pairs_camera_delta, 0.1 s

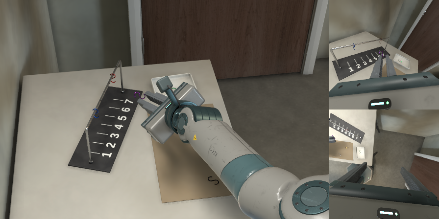R -25 -466 1377, 1 75 67, -13 -66 74, 128. L -40 -21 1255, -41 -20 89, 70 -70 17, 13. Camera 927, -1 -74 -67

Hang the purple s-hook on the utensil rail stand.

R: position x=+0 y=+0 z=+0 rotation rx=+0.1 ry=+0.0 rz=+0.0 | L: position x=-33 y=-6 z=+4 rotation rx=+6.7 ry=-3.5 rz=+9.1 grip=-2
